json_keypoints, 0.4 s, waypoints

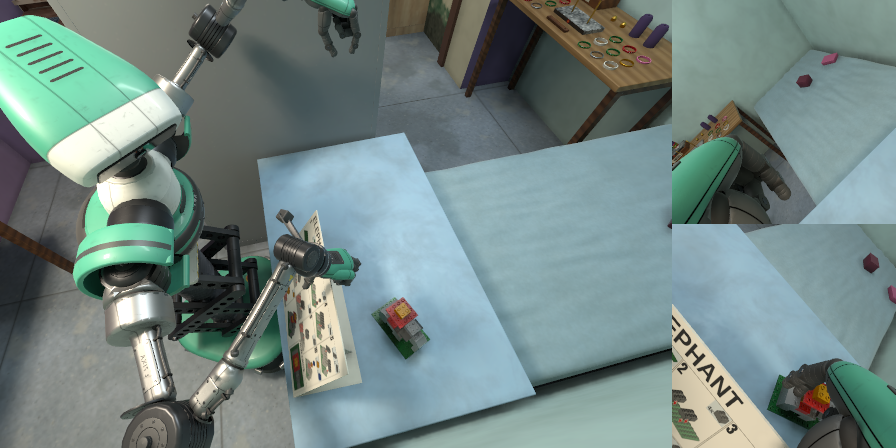R 417 -258 994, -20 -4 -98, 95 22 -21, 96, tips 15 -12 123, 24 105 124, 7 106 125, -10 40 66, -22 40 59. L 560 146 1301, 12 0 -99, -97 21 -11, 14, tips 15 -27 124, 15 -67 125, 7 -43 74, -10 -40 66, -21 -39 60. Base. Camera 379 -548 1697, 11 52 -85, 97 -24 -3
{"right": {"points": [441.9, -252.9, 1111.0, 362.1, -270.3, 1005.7, 472.7, -245.0, 981.6], "thumb": [15.4, -12.4, 122.7], "index": [23.9, 105.4, 124.1], "middle": [6.5, 106.2, 125.4], "ring": [-9.9, 40.1, 65.9], "little": [-21.6, 39.6, 59.0]}, "left": {"points": [546.3, 146.2, 1420.7, 543.8, 149.2, 1299.6, 576.6, 142.2, 1303.4], "thumb": [15.0, -26.6, 124.3], "index": [15.1, -67.1, 125.1], "middle": [6.5, -43.5, 73.7], "ring": [-9.7, -40.3, 66.1], "little": [-21.0, -38.9, 59.6]}, "base": [0.0, 0.0, 0.000]}

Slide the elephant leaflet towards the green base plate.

{"right": {"points": [445.6, -237.9, 1155.5, 365.7, -255.3, 1050.2, 476.3, -230.1, 1026.0], "thumb": [15.4, -12.5, 122.7], "index": [23.7, 105.0, 124.0], "middle": [6.5, 105.9, 125.3], "ring": [-9.9, 40.0, 65.9], "little": [-21.3, 39.5, 58.4]}, "left": {"points": [546.4, 146.4, 1420.2, 544.7, 149.6, 1299.2, 576.5, 142.7, 1303.0], "thumb": [15.1, -26.5, 124.3], "index": [15.0, -67.3, 125.1], "middle": [6.5, -43.6, 73.9], "ring": [-9.8, -40.6, 65.4], "little": [-21.2, -39.3, 59.2]}, "base": [0.0, -0.1, 0.000]}
